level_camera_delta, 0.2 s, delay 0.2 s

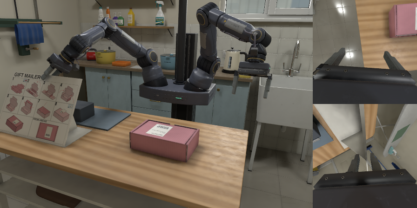R -511 250 1108, -70 70 -16, -32 -50 -81, 30. L 372 258 921, -19 93 -32, -82 3 57, 110. Base. Camera 498, 0 32 95, 100 -1 0

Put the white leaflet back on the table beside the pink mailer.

R501499500500500500470 L570491502505476500500 B500500500
